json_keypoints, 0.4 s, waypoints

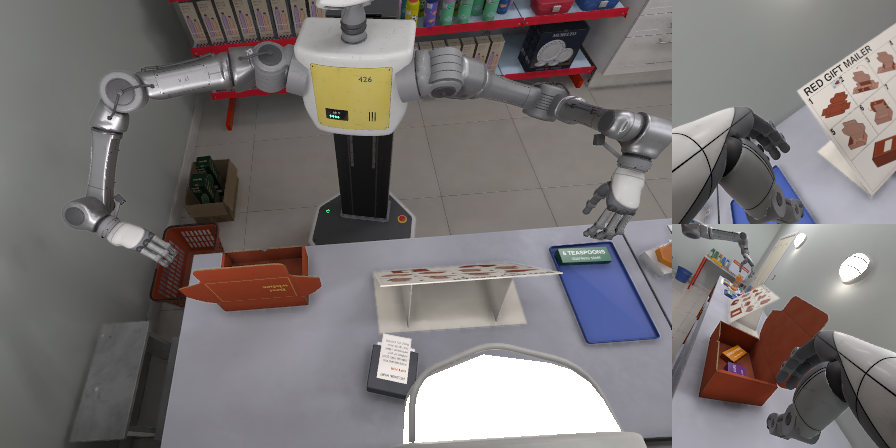R 581 -477 975, 11 41 -91, 23 88 43, 39, tips 14 23 134, 25 78 135, 7 79 135, -11 79 131. L 365 640 1047, 13 -20 -97, -99 4 -14, 61, tips 12 -12 134, 25 -89 136, 7 -89 136, -11 -90 132. Base. Camera 952 156 1886, -50 -15 -85, -17 98 -7
{"right": {"points": [568.2, -526.7, 1083.3, 574.3, -503.2, 962.1, 587.8, -451.3, 987.3], "thumb": [14.1, 23.0, 133.9], "index": [24.7, 78.3, 135.0], "middle": [6.7, 78.6, 135.2], "ring": [-11.3, 78.9, 131.4]}, "left": {"points": [349.1, 663.8, 1163.7, 325.1, 641.8, 1041.3, 404.9, 638.3, 1052.9], "thumb": [12.3, -12.2, 134.0], "index": [25.0, -89.4, 135.6], "middle": [6.9, -88.9, 135.6], "ring": [-11.3, -89.6, 131.7]}, "base": [0.0, 0.0, 0.000]}

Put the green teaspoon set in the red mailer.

{"right": {"points": [568.7, -526.0, 1083.4, 574.7, -502.6, 962.1, 588.2, -450.8, 987.3], "thumb": [13.9, 23.1, 133.9], "middle": [6.6, 78.3, 135.1], "ring": [-11.2, 78.7, 131.4]}, "left": {"points": [330.8, 770.3, 1024.8, 297.3, 726.5, 910.7, 377.0, 741.2, 910.5], "thumb": [12.4, -12.0, 134.0], "index": [25.0, -89.6, 135.6], "middle": [6.9, -88.1, 135.6], "ring": [-11.3, -89.7, 131.7]}, "base": [0.0, 0.1, 0.000]}
